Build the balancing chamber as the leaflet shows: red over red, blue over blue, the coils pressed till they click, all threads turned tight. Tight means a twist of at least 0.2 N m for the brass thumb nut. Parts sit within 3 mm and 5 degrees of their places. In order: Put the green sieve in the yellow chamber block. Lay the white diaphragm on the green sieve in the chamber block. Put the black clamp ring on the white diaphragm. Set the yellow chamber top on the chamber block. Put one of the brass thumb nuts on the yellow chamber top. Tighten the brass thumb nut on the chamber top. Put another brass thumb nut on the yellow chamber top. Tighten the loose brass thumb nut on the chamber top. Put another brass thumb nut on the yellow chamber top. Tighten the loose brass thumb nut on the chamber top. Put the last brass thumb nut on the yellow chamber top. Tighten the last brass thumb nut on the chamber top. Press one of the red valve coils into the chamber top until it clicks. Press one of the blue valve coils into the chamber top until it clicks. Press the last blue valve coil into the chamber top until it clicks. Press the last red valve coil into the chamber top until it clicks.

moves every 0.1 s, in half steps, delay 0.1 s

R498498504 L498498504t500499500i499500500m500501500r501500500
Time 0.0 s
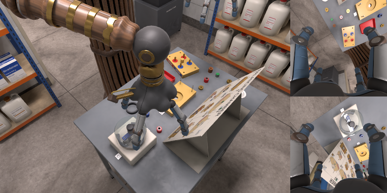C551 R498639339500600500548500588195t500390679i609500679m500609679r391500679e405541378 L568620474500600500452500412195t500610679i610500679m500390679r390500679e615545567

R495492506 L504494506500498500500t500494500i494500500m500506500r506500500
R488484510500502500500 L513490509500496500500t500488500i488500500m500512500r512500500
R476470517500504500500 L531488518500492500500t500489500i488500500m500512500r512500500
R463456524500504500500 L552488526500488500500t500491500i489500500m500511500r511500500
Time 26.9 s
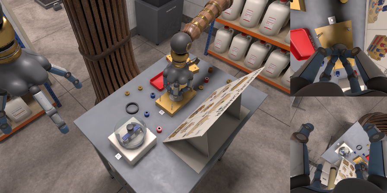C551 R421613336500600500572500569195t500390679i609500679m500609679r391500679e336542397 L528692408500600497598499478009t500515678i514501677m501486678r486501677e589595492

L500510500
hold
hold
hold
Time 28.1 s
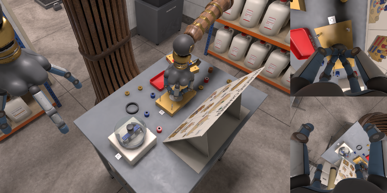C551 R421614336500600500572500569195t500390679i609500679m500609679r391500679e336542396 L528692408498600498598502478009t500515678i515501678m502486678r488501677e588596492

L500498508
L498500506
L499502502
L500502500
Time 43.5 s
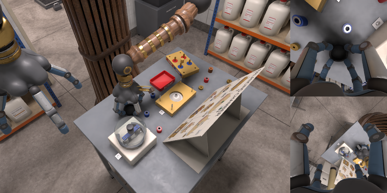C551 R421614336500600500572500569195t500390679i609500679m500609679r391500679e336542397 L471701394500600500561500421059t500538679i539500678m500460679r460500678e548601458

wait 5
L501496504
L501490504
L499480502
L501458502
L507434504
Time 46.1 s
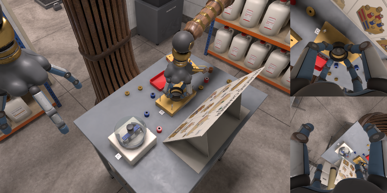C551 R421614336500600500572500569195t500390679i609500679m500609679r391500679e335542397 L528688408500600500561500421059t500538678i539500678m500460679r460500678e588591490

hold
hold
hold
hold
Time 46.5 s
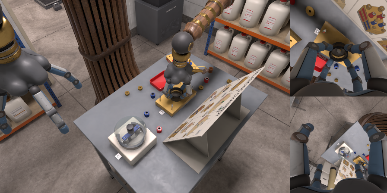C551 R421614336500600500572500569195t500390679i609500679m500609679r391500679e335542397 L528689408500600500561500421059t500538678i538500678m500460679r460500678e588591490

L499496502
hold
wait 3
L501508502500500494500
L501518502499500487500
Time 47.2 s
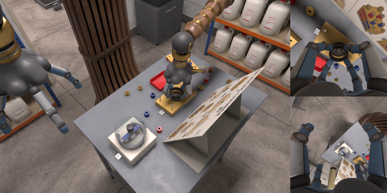C551 R421614336500600500572500569195t500390679i609500679m500609679r391500679e335542397 L528688408500600500561500421059t500538678i538500678m500460679r460500678e588591490

L499516502499500489500
L499510502498500493500
L499506504
L499506504
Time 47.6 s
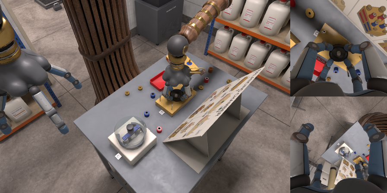C551 R420614336500600500572500569195t500390679i609500679m500609679r391500679e335542397 L529692408507600499561495421059t500538678i538500678m500460679r460500678e586591487

L497502503
L495500505
L497502503501500504500
L501504502502500509500
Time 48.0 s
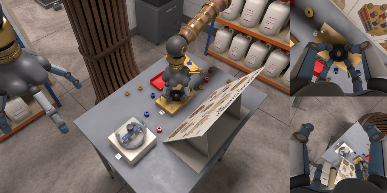C551 R421614336500600500572500569195t500390679i609500679m500609679r391500679e335542397 L528693408508600499561495421059t500538678i538500678m500460679r460500678e585591486

L504504501501500511500
L504504501501500511500
L503502503
L501500502499500502500
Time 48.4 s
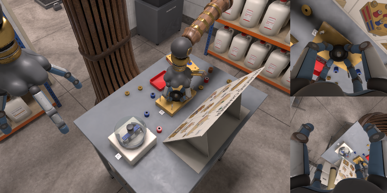C551 R421613336500600500572500569195t500390679i609500679m500609679r391500679e335542397 L528694408500600501561500421059t500538678i538500678m500460679r460500678e587594489

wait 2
Lt500491497i486500495m500516494r513500495
Lt500497499i495500498m500506498r505500498
Lt500501500i501500500m500499500r499500500
Lt500501500i501500500m500499500r499500500
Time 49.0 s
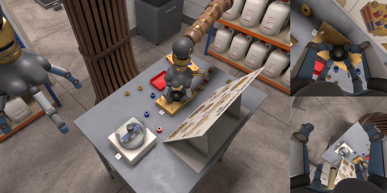C551 R421614336500600500572500569195t500390679i609500679m500609679r391500679e335542397 L528694408499600500561501421060t500538679i539500678m500459679r459500678e587594490

Lt500502500i502500500m500498500r498500500
Lt500503500i502500500m500498500r498500500
Lt500505500i504500500m500496500r496500500
Lt500505500i504500500m500496500r498500500
Lt500504500i504500500m500496500r500500499
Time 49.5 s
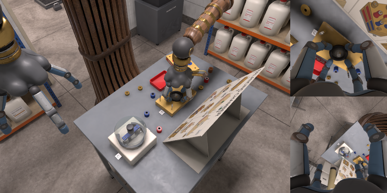C551 R421614336500600500572500569195t500390679i609500679m500609679r391500679e335542397 L528694408499600500561501421065t500542678i542500678m500457679r456500678e587594489

Lt500503500i503500500m500497500r501500500
Li503500500
L499490504i502500500m500498500
L499480504t500502501i502500501m500499500r499500501
L501474502t500498500i496500499m500505499r504500499
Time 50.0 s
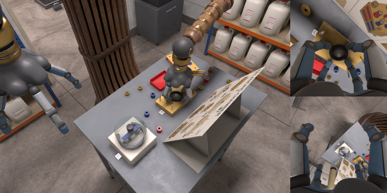C551 R421614336500600500572500569195t500390679i609500679m500609679r391500679e335542397 L528693408499600501561501421073t500546678i546500678m500453679r456500678e587594490

R499498504 L501474502t500493498i489500497m500512497r510500497
Lt500499500i498500500m500502500r501500500
L499494502t500502501i503500501m500497501r495500501
Li506500502
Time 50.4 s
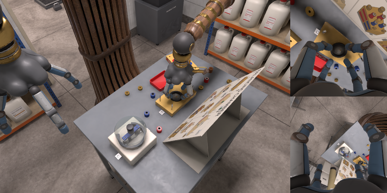C551 R421614336500600500572500569195t500390679i609500679m500609679r391500679e335542397 L529689408499600500561501421063t500542677i540500677m500460677r461500677e588591490

hold
hold
hold
hold
L501486504t500494500i495500500m500505500r505500500
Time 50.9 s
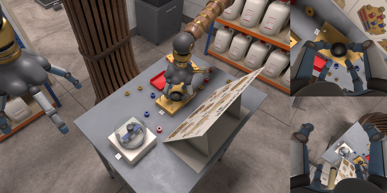C551 R421614336500600500572500569195t500390679i609500679m500609679r391500679e335542397 L528689408499600501561501421071t500545679i545500679m500454679r454500678e588591490

L502470509500502500500t500489500i489500500m500511500r510500500
L504454524500504500500t500488500i488500500m500511500r511500500
L509444544500506500500t500488500i488500500m500512500r511500500
L518446576500506500500t500495500i489500500m500511500r512500500
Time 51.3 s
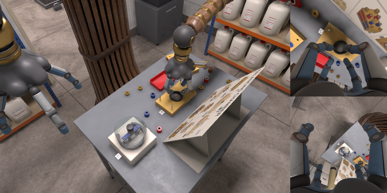C551 R421614335500600500572500569195t500390679i609500679m500609679r391500679e335542397 L529681411499600500559501419051t500534679i535500679m500464679r464500679e590587492

L522456606500508500500t500495500i495500500m500505500r505500500
L526472622500510500500t500496500i496500500m500505500r505500500
L529486626502510501500t500496499i496500499m500503499r503500499
L527496626502508501500t500493497i490500496m500510496r510500496
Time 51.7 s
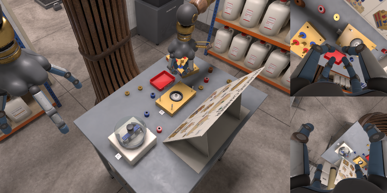C551 R421614336500600500572500569195t500390679i609500679m500609679r391500679e335542397 L534673434500600499554499416036t500527679i528500679m500472679r472500679e600580509

L527506626502508501500t500499500i499500500m500501500r501500500
L528516624502510501500t500501501r499500501
L525528619502510501500
L519540595502508501500
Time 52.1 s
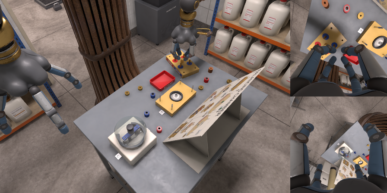C551 R421614336500600500572500569195t500390679i609500679m500609679r391500679e335542397 L541675461500600499547499412031t500525679i525500678m500475678r475500678e608577533

L513546564502506501500
L507542533
L503530513502502499500
L501514504
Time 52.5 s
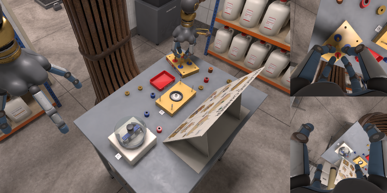C551 R421614336500600500572500569195t500390679i609500679m500609679r391500679e335542396 L543685473499600500544500410032t500526679i526500679m500474679r474500679e610581547

L499504504
hold
hold
hold
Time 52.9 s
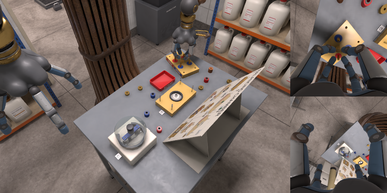C551 R421614336500600500572500569195t500390679i609500679m500609679r391500679e335542396 L543686473500600500544500410032t500526679i526500679m500474679r474500679e610582546

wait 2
L499498502
L499500502
L501512504
L501526504
